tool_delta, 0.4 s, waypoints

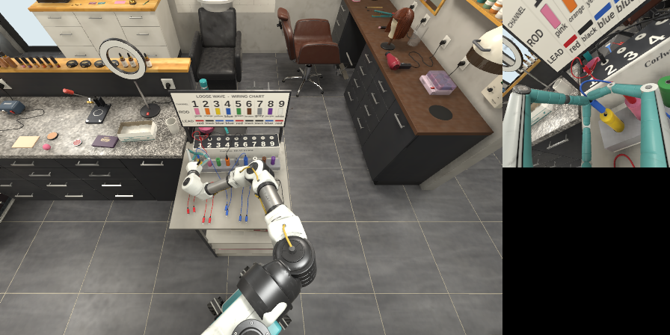R -323 1022 759, -12 31 94, 40 89 -24, 0, tips 0 -1 166, 11 2 167, -5 4 166. Base. Head -42 57. Camera 2044, 0 85 53, 100 0 0

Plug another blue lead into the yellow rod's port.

R498506495501500506507t500511492i480493488m513491492 B500500500 E500500
